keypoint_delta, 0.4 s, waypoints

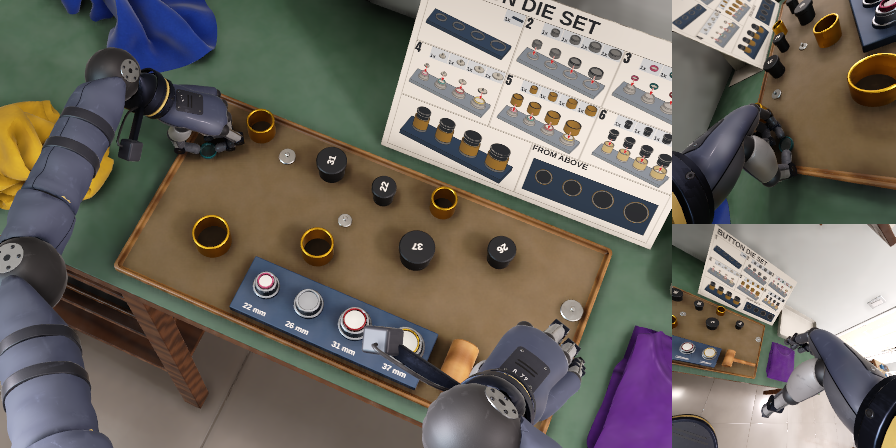R 155 925 244, 0 100 0, 65 0 76, 96, tips 15 -12 123, 21 106 124, 4 106 125, -13 107 122, -28 104 102. L -194 1314 706, 0 100 0, -100 0 -7, 11, tips 18 -27 106, 18 -63 108, 6 -44 71, -10 -40 64, -21 -39 58. Camera 1321, 0 91 41, 100 0 0

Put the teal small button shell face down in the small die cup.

R500500500 L512476480512501500489501501t500497499i500505498m500500495r500500496l500500497
